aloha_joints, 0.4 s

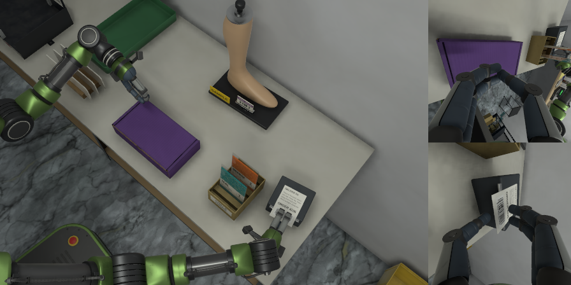R joints 33 38 55 16 -79 -52, 742 -498 82, 83 26 -50, 47 15 87, 30, tips 0 -24 145, 12 23 146, -12 23 147. L joints 4 31 78 74 -91 107, 673 73 186, 10 -56 -82, 7 -82 57, 0, tips 0 4 144, 12 -6 146, -12 -4 146. Torso joints 632. Base. Camera 379 -602 1267, 29 33 -90, 74 -67 0
[0.065, 0.543, 1.364, 1.300, -1.596, 1.863, 0.00, 0.000, 0.004, 0.144, 0.012, -0.006, 0.146, -0.012, -0.004, 0.146, 0.571, 0.656, 0.957, 0.276, -1.387, -0.900, 0.24, 0.000, -0.024, 0.145, 0.012, 0.023, 0.146, -0.012, 0.023, 0.147, 0.632, 0.000, 0.000, 0.000]

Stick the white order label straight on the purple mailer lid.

[0.065, 0.543, 1.365, 1.300, -1.596, 1.863, 0.00, 0.000, 0.003, 0.144, 0.012, -0.005, 0.145, -0.012, -0.003, 0.146, 0.569, 0.659, 0.951, 0.276, -1.383, -0.899, 0.17, 0.000, -0.020, 0.145, 0.012, 0.019, 0.146, -0.012, 0.018, 0.147, 0.632, 0.000, 0.000, 0.000]
